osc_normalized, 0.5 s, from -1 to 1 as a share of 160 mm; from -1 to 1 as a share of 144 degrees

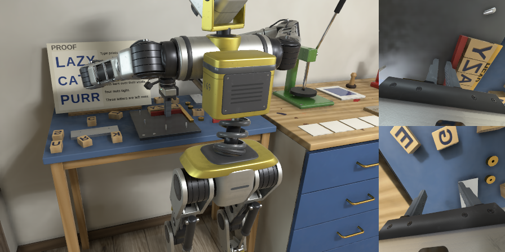R 469 -190 77, 0 0 -100, 8 100 0, 74. L 362 90 28, 0 0 -100, 100 0 0, 17. Base. Camera -779 378 490, 87 -29 -41, -32 -95 1

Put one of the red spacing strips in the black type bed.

[0.000, 0.000, 0.000, 0.000, 0.000, 0.000, -0.34, 0.006, 0.000, 0.004, 0.000, 0.000, 0.000, 0.69, 0.000, 0.000, 0.000]
